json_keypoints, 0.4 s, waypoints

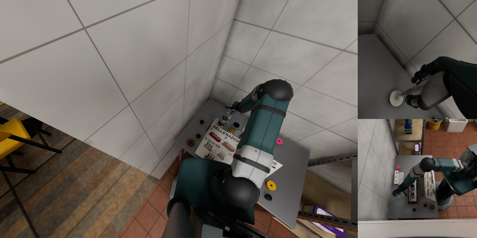R 660 -113 104, 0 0 -100, 98 -21 0, 28, tips 16 25 124, 24 69 125, 7 68 125. Base. Camera 5 189 931, 49 12 -86, 24 -97 0
{"arm": {"points": [659.8, -112.4, 223.5, 636.7, -107.8, 103.5, 683.6, -117.6, 103.6], "thumb": [15.6, 25.5, 124.2], "index": [24.2, 68.7, 125.2], "middle": [6.6, 68.0, 125.4]}, "base": [0.0, 0.0, 0.000]}

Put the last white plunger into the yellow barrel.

{"arm": {"points": [659.8, -112.6, 223.6, 642.1, -109.0, 103.6, 678.2, -116.5, 103.7], "thumb": [14.7, 30.3, 124.2], "index": [24.2, 62.7, 125.2], "middle": [6.6, 60.4, 125.4]}, "base": [0.0, 0.0, -0.001]}
